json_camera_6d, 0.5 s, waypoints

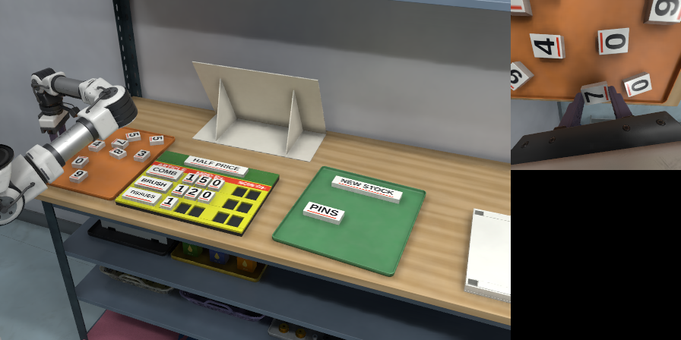R -624 -80 1739, 1 84 55, -10 55 -83, 45. Base. Camera 1801, -1 -84 -55
{"arm": {"position": [-0.624, -0.080, 1.739], "rotation": [0.995, 0.051, -0.090, -0.104, 0.548, -0.830], "gripper": 0.045}, "base": [0.000, 0.000, 0.000]}

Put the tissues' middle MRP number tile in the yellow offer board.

{"arm": {"position": [-0.581, -0.085, 1.696], "rotation": [0.991, 0.066, -0.113, -0.131, 0.548, -0.826], "gripper": 0.035}, "base": [0.000, 0.000, 0.000]}
